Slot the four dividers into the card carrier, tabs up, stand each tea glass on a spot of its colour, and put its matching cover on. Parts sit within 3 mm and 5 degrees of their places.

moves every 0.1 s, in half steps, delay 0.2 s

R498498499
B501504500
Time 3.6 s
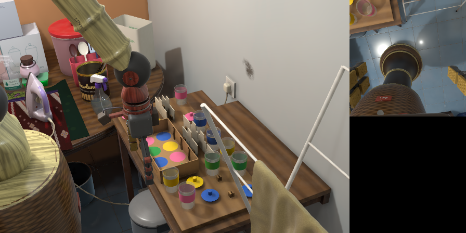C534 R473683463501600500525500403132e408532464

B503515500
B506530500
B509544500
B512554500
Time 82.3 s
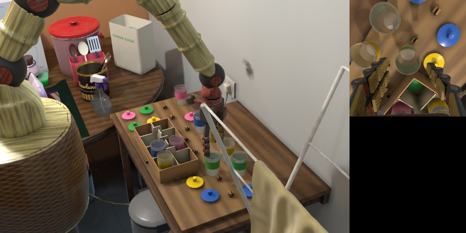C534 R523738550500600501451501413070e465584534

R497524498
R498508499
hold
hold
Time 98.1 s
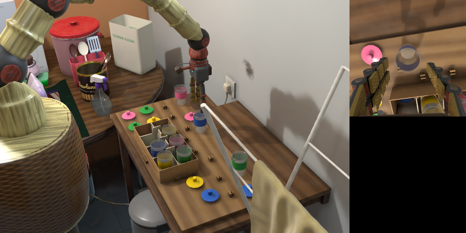C534 R515735617500600500527500404069e455593570

R499540497
R499544497
R498538496
R498522496
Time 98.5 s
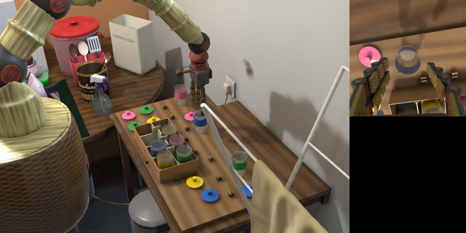C534 R516742617499600500527500404069e456599572

R498508496
hold
hold
R498494499501500498481
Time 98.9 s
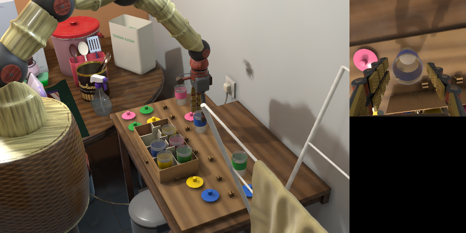C534 R516746617500600500527500404069e457601572

hold
R498496499
hold
hold
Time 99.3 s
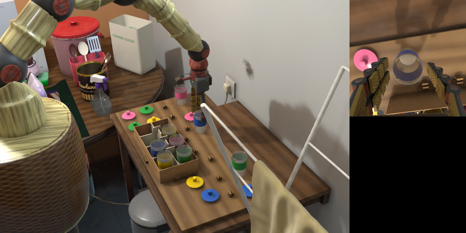C534 R516746617500600500527500404069e457601572

hold
hold
hold
hold
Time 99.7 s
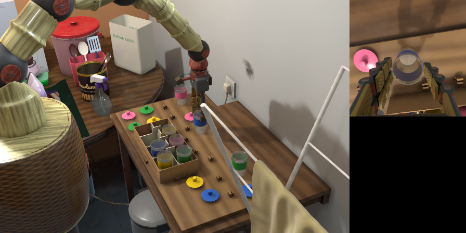C534 R516746617500600500527500404055e457601572

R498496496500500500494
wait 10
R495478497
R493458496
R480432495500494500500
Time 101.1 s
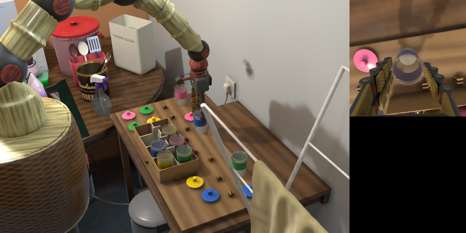C534 R516746617500600501527500404055e457600572

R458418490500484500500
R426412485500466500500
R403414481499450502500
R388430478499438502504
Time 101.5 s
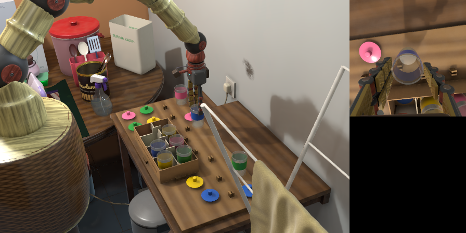C534 R508731616501600501538501408056e449585569

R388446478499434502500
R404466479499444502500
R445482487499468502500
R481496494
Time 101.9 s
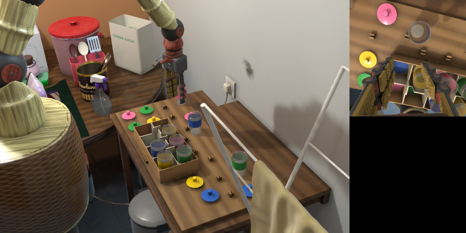C534 R488720612501600501570500428049e436569565

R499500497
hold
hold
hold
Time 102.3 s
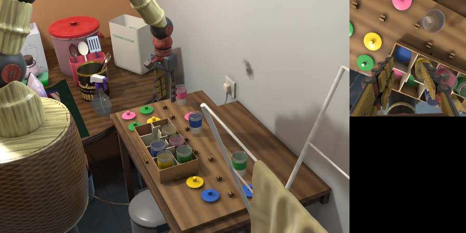C534 R484720611501600501576500435050e435568565

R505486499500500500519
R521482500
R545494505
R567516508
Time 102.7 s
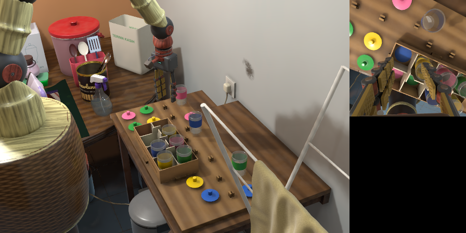C534 R486718611501600501576500435050e436568565

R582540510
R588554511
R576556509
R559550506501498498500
